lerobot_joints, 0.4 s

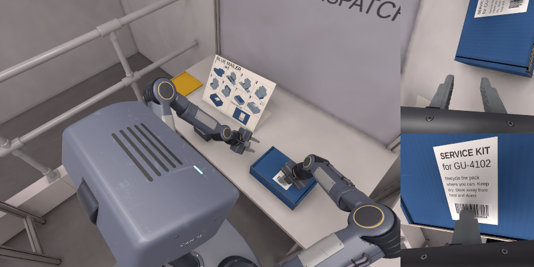R joints 2 61 24 85 -27 48 34, 492 8 887, -14 34 -93, -2 -94 -34, 0. L joints 40 37 31 122 -1 -10 -113, 509 196 944, 63 -36 -69, -77 -18 -61, 40. Torso joints 573. Base. Camera 12 -128 1831, 32 51 -80, 77 -63 -9
{"right_j1.pos": 1.6, "right_j2.pos": 61.3, "right_j3.pos": 24.5, "right_j4.pos": 84.7, "right_j5.pos": -27.1, "right_j6.pos": 47.8, "right_j7.pos": 33.9, "right_grip.pos": 0, "left_j1.pos": 39.5, "left_j2.pos": 36.8, "left_j3.pos": 30.7, "left_j4.pos": 121.8, "left_j5.pos": -1.0, "left_j6.pos": -10.5, "left_j7.pos": -113.1, "left_grip.pos": 37, "t1.pos": 572.7, "forward.pos": 0.0, "left.pos": 0.0, "turn_left.pos": 0.0}

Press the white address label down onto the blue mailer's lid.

{"right_j1.pos": 1.6, "right_j2.pos": 62.1, "right_j3.pos": 24.2, "right_j4.pos": 84.2, "right_j5.pos": -27.2, "right_j6.pos": 47.8, "right_j7.pos": 33.7, "right_grip.pos": 0, "left_j1.pos": 39.0, "left_j2.pos": 37.0, "left_j3.pos": 30.4, "left_j4.pos": 121.7, "left_j5.pos": -0.9, "left_j6.pos": -10.7, "left_j7.pos": -113.1, "left_grip.pos": 37, "t1.pos": 572.1, "forward.pos": 0.0, "left.pos": -0.1, "turn_left.pos": 0.0}
